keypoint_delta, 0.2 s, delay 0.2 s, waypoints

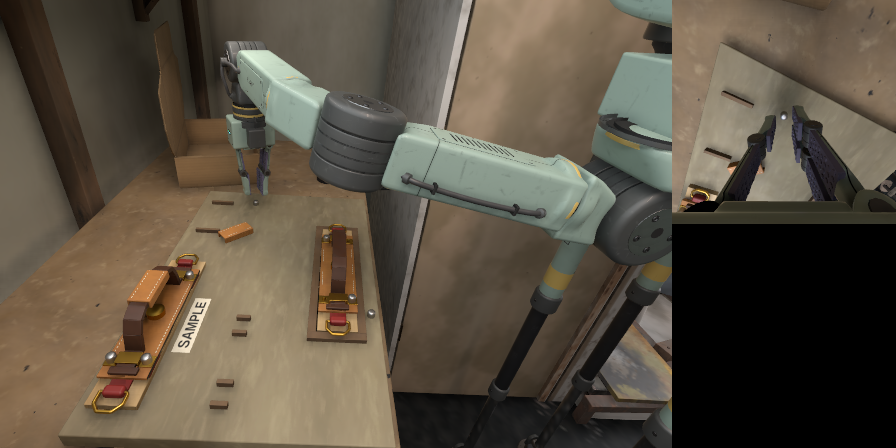R -153 367 719, 0 100 0, 90 0 44, 20. Base. Camera 436, 3 53 84, 100 -6 0

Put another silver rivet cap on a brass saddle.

R500516500 B501500500
